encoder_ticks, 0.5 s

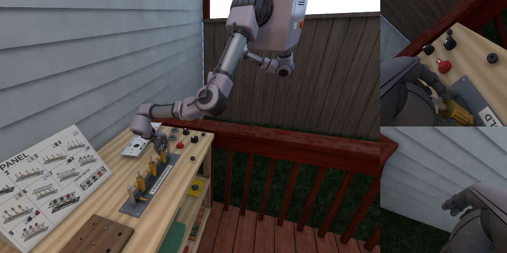R joints -13 21 129 14 -78 13, 399 -330 285, 0 0 -100, 100 0 0, 96, tips 15 -12 123, 26 105 124, 5 106 125, -16 106 122, -40 102 103. L joints -2 38 77 77 -77 -94, 342 441 99, 0 0 -100, -23 97 0, 12, tips 14 -28 124, 22 -65 125, 5 -45 63, -12 -42 56, -28 -39 51. Torso joints 692. Base. Camera -270 991 686, 53 -69 -49, -81 -59 -4
1898,2286,3519,2203,1162,2198,96,15,-12,123,26,105,124,5,106,125,-16,106,122,-40,102,103,2022,2481,2920,2924,1170,977,12,14,-28,124,22,-65,125,5,-45,63,-12,-42,56,-28,-39,51,692,0,0,2048

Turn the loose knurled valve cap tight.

1899,2288,3519,2205,1163,2200,96,15,-12,123,26,105,124,5,106,125,-16,106,122,-40,102,103,2133,2422,2820,2814,973,747,0,19,-59,112,20,-38,113,5,-45,62,-12,-42,56,-27,-39,52,692,0,0,2048
